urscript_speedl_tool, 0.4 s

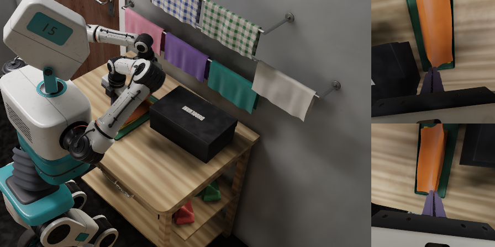R -197 1375 1463, -7 100 6, 74 9 -67, 3. L -57 1380 1625, 13 99 7, -74 5 67, 3. Base. Camera 1480, 5 70 72, 100 -7 0

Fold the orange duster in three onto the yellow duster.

speedl(in_tool([0.000, 0.030, 0.019, 0.00, 0.00, 0.00]), a=5) # right
rq_move(245) # right
speedl(in_tool([0.003, -0.028, 0.023, 0.00, 0.00, 0.00]), a=5) # left
rq_move(255) # left
set_base([0.000, 0.000, 0.000])
